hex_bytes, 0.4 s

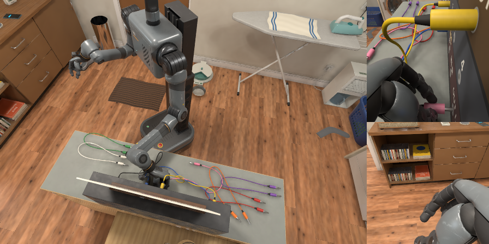R -621 907 881, -22 83 -51, -79 16 60, 11, tips 17 27 124, 25 65 125, 6 44 75, -13 40 67. L -62 1032 237, -3 85 -53, -97 -14 -18, 0, tips 15 -36 123, 24 -57 124, 6 -45 64, -14 -43 57. Base. Camera 1076, 4 85 52, 100 -5 0

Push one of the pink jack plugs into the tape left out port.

800800800800800800E258008008008008008008008008008008008007BC7D67D67C980C7D8FFF79A92286A8196C88968008008008008008008028007FD
